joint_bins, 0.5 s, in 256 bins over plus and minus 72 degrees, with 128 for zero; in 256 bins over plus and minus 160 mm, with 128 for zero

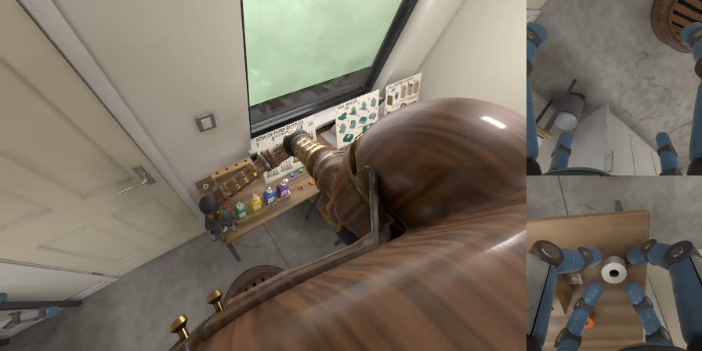R joints 34 62 -122 110 51 -74 54, 456 -39 827, 0 -1 -100, 81 58 0, 51, tips 0 -35 179, 37 0 179, 0 35 179, -38 0 179. L joints -74 -66 102 137 81 -115 117, 366 516 1193, 0 0 -100, 0 -100 0, 195, tips 0 110 179, 110 0 179, 0 -110 179, -110 0 179. Torso joints 504. Base. Head -35 55. Camera 94 -38 1738, 47 -33 -82, -57 -82 0

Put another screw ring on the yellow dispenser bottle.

127 128 127 127 128 129 128 40 128 134 128 122 128 128 128 122 128 134 128 128 128 128 128 128 128 128 128 255 128 128 128 128 128 128 128 128 128 128 128 128 128 128 128 128 128 128
